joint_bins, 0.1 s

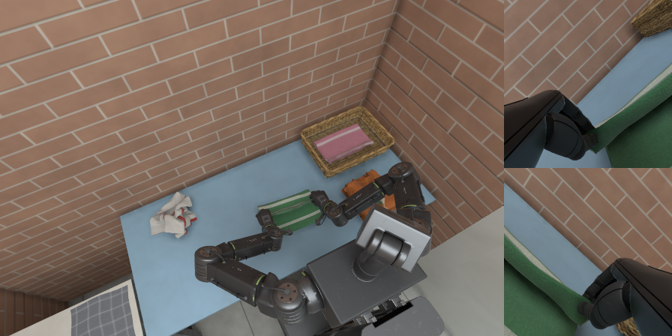R joints 63 45 -114 124 -12 -80 110, 445 -130 69, 36 0 -93, 93 -1 36, 0, tips 13 35 102, 13 48 106, 3 45 105, -10 41 102, -23 43 92. L joints 70 41 -119 119 -11 -71 109, 469 102 69, 36 -5 -93, -92 14 -36, 0, tips 13 -36 102, 14 -49 106, 2 -45 105, -11 -40 102, -24 -42 91. Torso joints 779. Base. Camera -3 291 1328, 50 -16 -85, -42 -91 -7

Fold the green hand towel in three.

113 129 140 127 121 128 122 0 128 128 128 128 128 128 128 128 128 128 128 128 128 127 128 122 129 131 128 124 127 127 0 128 128 128 128 128 128 128 128 128 128 128 128 128 128 128 128 128 128 128
